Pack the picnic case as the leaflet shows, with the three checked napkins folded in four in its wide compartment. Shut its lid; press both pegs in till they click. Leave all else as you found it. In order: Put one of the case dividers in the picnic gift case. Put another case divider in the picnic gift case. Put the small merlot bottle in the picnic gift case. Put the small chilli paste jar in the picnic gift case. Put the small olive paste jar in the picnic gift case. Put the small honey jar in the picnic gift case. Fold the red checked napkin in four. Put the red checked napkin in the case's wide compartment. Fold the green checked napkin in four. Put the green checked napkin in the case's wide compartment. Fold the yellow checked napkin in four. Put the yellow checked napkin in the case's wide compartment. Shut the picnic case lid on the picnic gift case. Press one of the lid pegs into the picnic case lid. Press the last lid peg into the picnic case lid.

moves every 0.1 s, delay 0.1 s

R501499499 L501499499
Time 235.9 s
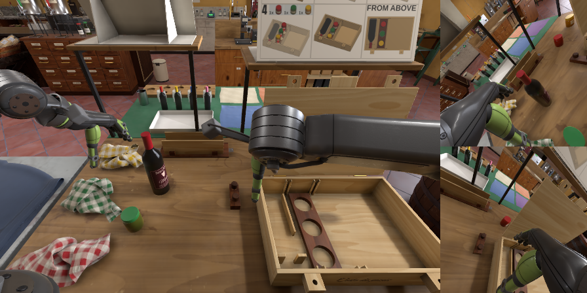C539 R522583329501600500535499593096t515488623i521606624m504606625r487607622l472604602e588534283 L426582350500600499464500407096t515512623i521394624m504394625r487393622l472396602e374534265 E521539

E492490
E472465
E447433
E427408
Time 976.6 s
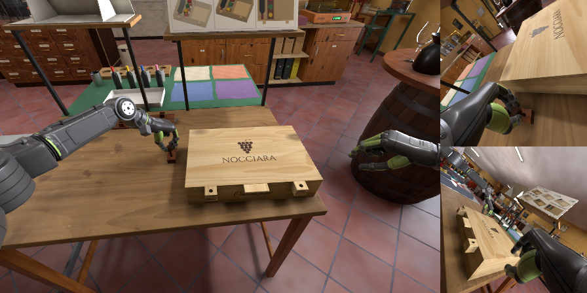C542 R591590341454582536436442550014t515526624i515567626m506543574r490540566l479539560e630568240 L451618382500600500426500433013t516467624i524439625m506440625r490458556l478459551e404562298 E494542

L500494499
L499495499
L499497499
hold
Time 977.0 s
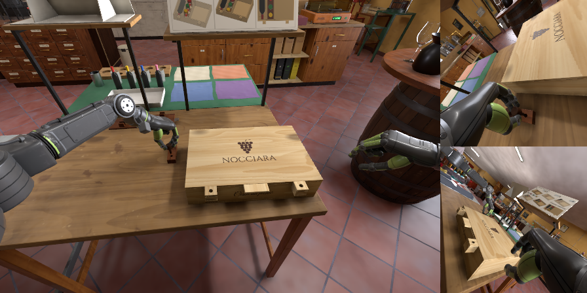C542 R591590341454582536436442550014t515526624i515567626m506543574r490540566l479539560e630568240 L451616382500600500426500433013t515468624i524440625m506440625r490457556l478458551e404561298 E494542

hold
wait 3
L500492499e501493502
L500485499
L501475498
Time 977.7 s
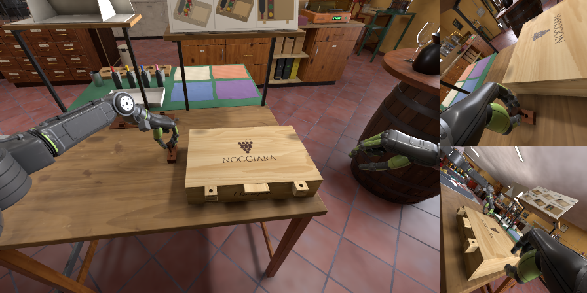C542 R591590341454582536436442550014t515526624i515567626m506543574r490540566l479539560e631568240 L451614382500600500426500433013t515468624i524440625m506440625r490457556l478458551e404560298 E494542

L502469497
L505465496
L509468494
L517475492500502500500
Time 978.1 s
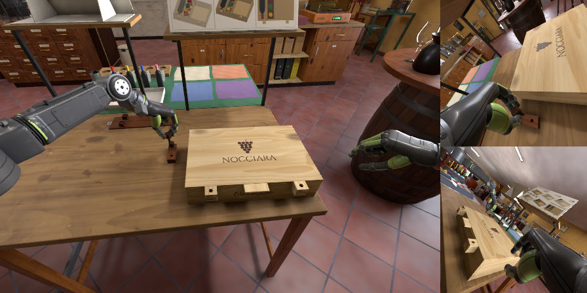C542 R591590341454582536436442550014t515526624i515567626m506543574r490540566l479539560e631568240 L454601381500600500426501433013t515468624i524440625m506440625r490457556l478458551e403554298 E494542

L524481489500503500500e506487504
L528486488500503500500e506487502
L529490487500502500500
L530493486499502500500
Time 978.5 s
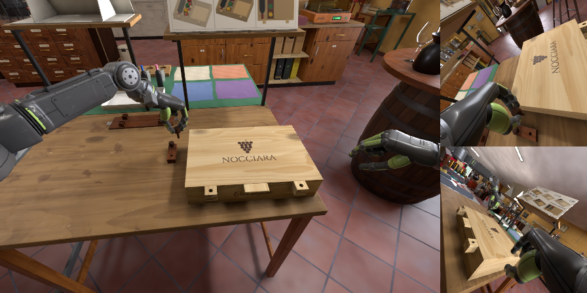C542 R591590341454582536436442550014t515526624i515567626m506543574r490540566l479539560e630568240 L464593377500600500423500436013t515468624i524440625m506440625r490457556l478458551e405548298 E494542

L530493487500502500500
L531495487500502500500
L530495487500502500500
L530496486
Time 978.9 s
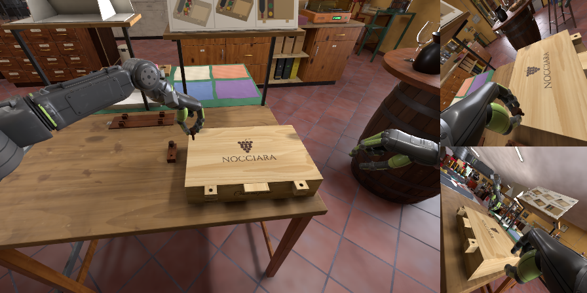C542 R590589341454582536436442550014t515526624i515567626m506543574r490540566l479539560e630568240 L478591372500600500421500438013t515468624i524440625m506440625r490457556l478458551e408545300 E494542

L529497486500502499500e512494505
L530498486e514492505
L530498486500502500500e515494505
L531499485500503500500
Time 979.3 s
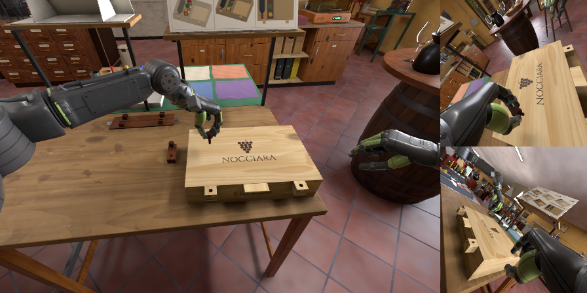C542 R590590341454582536436442550014t515526624i515567626m506543574r490540566l479539560e630568240 L492591366500600500420500440013t515468624i524440625m506440625r490457556l478458551e414543302 E494542

L530499486
L530500485501502500500
L530499485501502500500
L530499485500502500500
